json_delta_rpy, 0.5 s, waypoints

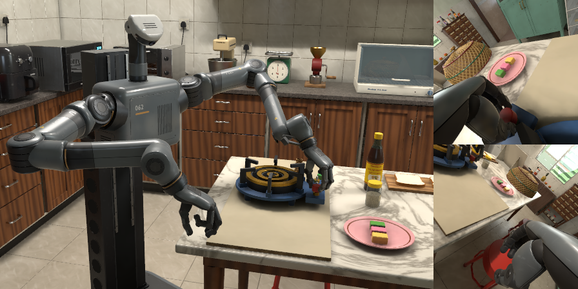R 564 -250 123, 0 0 -100, 71 70 0, 30, tips 17 23 123, 26 70 125, 6 70 124, -13 40 66. L 602 319 84, 1 -5 -100, -100 5 -1, 22, tips 16 -27 123, 25 -66 125, 6 -64 125, -14 -43 56. Base. Camera 1270 -1042 681, -61 74 -29, 77 64 2

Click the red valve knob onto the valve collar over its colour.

{"right": {"position": {"x": 0.1, "y": 0.0, "z": -0.1}, "grip": 0.32, "thumb": {"thumb_x": -0.1, "thumb_y": 0.0, "thumb_z": -0.1}, "index": {"index_x": 0.0, "index_y": -0.1, "index_z": 0.0}, "middle": {"middle_x": 0.0, "middle_y": -0.1, "middle_z": 0.0}, "ring": {"ring_x": -0.2, "ring_y": 0.0, "ring_z": 0.1}}, "left": {"position": {"x": -0.4, "y": -0.1, "z": -16.5}, "rotation": {"roll": -0.4, "pitch": 0.1, "yaw": 0.0}, "grip": 0.07, "thumb": {"thumb_x": 4.4, "thumb_y": -33.3, "thumb_z": -13.0}, "index": {"index_x": -1.5, "index_y": 18.9, "index_z": -6.7}, "middle": {"middle_x": 0.0, "middle_y": 15.9, "middle_z": -6.9}, "ring": {"ring_x": 0.1, "ring_y": 0.0, "ring_z": -0.1}}}
